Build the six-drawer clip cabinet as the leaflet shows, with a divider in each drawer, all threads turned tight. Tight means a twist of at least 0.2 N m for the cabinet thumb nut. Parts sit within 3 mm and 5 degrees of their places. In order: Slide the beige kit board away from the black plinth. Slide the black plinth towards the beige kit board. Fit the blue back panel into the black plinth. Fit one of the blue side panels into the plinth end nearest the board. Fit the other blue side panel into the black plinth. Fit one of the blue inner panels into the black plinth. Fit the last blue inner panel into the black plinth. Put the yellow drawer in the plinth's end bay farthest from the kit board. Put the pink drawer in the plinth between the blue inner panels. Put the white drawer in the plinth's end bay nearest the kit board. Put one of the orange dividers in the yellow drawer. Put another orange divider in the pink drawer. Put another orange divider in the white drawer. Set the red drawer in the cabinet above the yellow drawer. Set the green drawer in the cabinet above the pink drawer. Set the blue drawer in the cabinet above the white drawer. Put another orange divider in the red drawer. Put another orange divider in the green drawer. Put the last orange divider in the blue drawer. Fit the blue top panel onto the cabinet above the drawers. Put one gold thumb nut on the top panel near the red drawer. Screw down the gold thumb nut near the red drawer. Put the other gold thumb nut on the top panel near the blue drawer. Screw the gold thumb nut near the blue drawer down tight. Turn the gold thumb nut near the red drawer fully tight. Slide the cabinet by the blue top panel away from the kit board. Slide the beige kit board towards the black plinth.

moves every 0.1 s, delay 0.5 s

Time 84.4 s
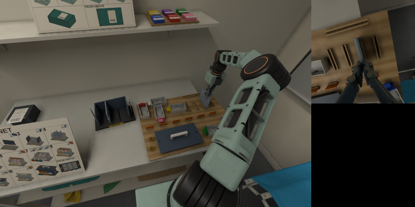C547 R586657414499600500597501525005e577558331 E488547

R443485489e485475494
R439485488e481475495
R438485488499499501500e478477497
R439484489e477479498
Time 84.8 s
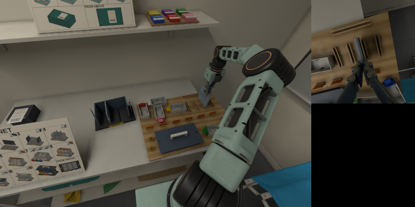C547 R579651413499600500597501525005e575551329 E488547

R438484488e476481498
R438485488500499500500e476484499
R440485488
R440485489500499501500
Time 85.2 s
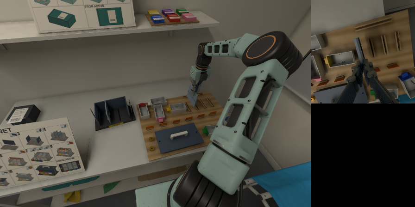C547 R554644408500600500596500527005e567540327 E488547

R439485488499499501500
R437484488
R438484488500499500500e473494503
R439484488e475496503
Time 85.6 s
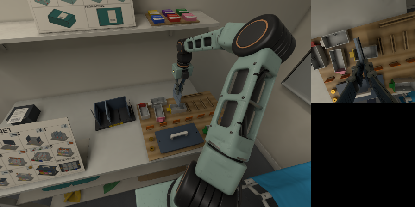C547 R527638402500600500596500528005e556532326 E488547

R439485488500499501500
R438485489
R439485489500499500500
R440485488
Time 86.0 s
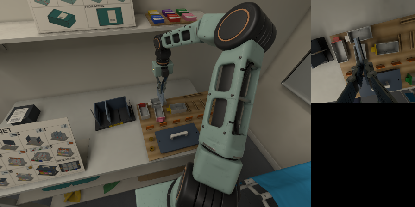C547 R500631397500600500596500529005e543529327 E488547

R438487488500499501500e468507507
R440493488500499501500e468511508
R446507490e467515509
R453522491e470518510
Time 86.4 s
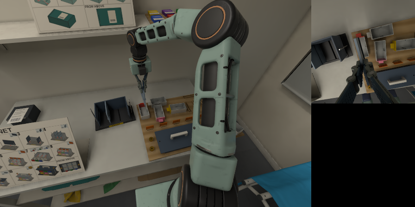C547 R470623391500600499595500531005e530528329 E488547

R468537494e479519511
R484545498501499501500e488519512
R494549499
R499547500
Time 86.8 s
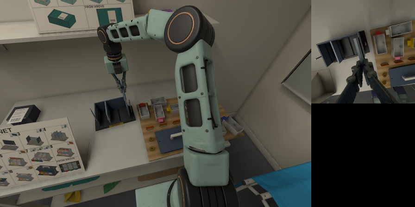C547 R448622387500600499595500531005e515533333 E488547

R500539500
R501527500
R501515499
hold
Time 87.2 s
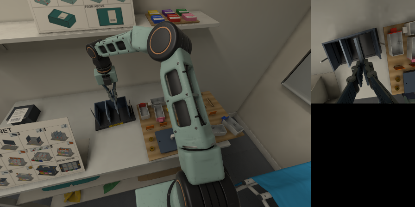C547 R439643385500600499595500532005e507542338 E488547

hold
hold
hold
hold
